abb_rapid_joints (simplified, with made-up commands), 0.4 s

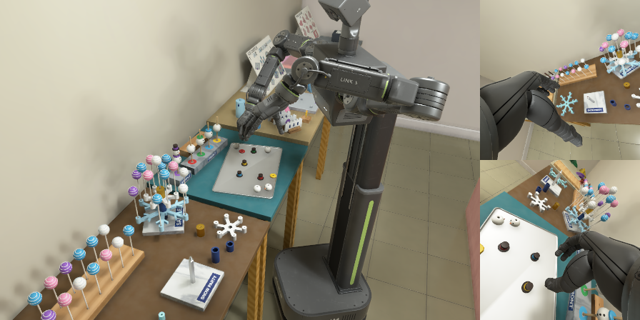R joints 64 82 -107 125 48 -22 15, 355 -255 152, 0 0 -100, 69 72 0, 41, tips 13 12 104, 20 66 105, 5 66 105, -9 34 55, -18 32 50. L joints 18 114 2 117 103 -64 29, 427 375 532, 0 0 -100, -100 0 0, 81, tips 13 10 103, 18 -89 104, 3 -90 105, -11 -90 102, -24 -88 86. Torso joints 892. Base. Camera 638 1276 1058, -13 -82 -56, -99 16 0
T_ROB_R: MoveAbsJ [64.2,81.9,-107.3,125.2,48.2,-22.2,14.9], v10, fine, tool0;
T_ROB_R: g_MoveTo 41.3;
T_ROB_R: Set_thumb [12.8,12.3,104.4];
T_ROB_R: Set_index [20.3,66.0,105.1];
T_ROB_R: Set_middle [5.1,66.3,105.5];
T_ROB_R: Set_ring [-8.6,34.2,55.0];
T_ROB_R: Set_little [-18.2,32.5,50.1];
T_ROB_L: MoveAbsJ [18.1,113.6,1.9,117.5,102.8,-64.0,29.0], v10, fine, tool0;
T_ROB_L: g_MoveTo 80.6;
T_ROB_L: Set_thumb [12.6,10.4,103.3];
T_ROB_L: Set_index [17.7,-89.1,104.2];
T_ROB_L: Set_middle [3.4,-89.6,105.2];
T_ROB_L: Set_ring [-10.6,-90.1,102.1];
T_ROB_L: Set_little [-23.7,-87.9,85.7];
Set_torso [891.5];
Set_base [0.0,0.0,0.0];

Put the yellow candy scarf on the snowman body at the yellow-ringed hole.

T_ROB_R: MoveAbsJ [46.2,72.8,-104.9,127.1,20.1,-22.3,26.6], v300, fine, tool0;
T_ROB_R: g_MoveTo 41.5;
T_ROB_R: Set_thumb [12.1,12.5,104.4];
T_ROB_R: Set_index [20.2,65.7,105.0];
T_ROB_R: Set_ring [-8.6,34.2,55.1];
T_ROB_R: Set_little [-18.1,32.4,49.5];
T_ROB_L: MoveAbsJ [18.2,113.7,2.1,117.3,103.1,-64.2,28.9], v10, fine, tool0;
Set_torso [889.8];
